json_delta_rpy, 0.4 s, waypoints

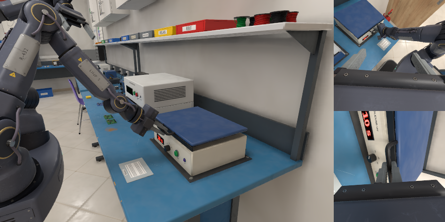R 553 -60 926, 77 -1 -64, 64 0 77, 10. L 324 201 1314, 28 -68 -68, -79 -57 24, 110. Camera 255 -719 1254, 41 85 -32, 89 -45 -3

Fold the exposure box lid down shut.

{"right": {"position": {"x": 0.5, "y": 2.1, "z": -4.7}, "rotation": {"roll": 0.1, "pitch": 0.7, "yaw": 0.0}, "grip": 0.23}, "left": {"position": {"x": 0.9, "y": 1.0, "z": -0.5}}}
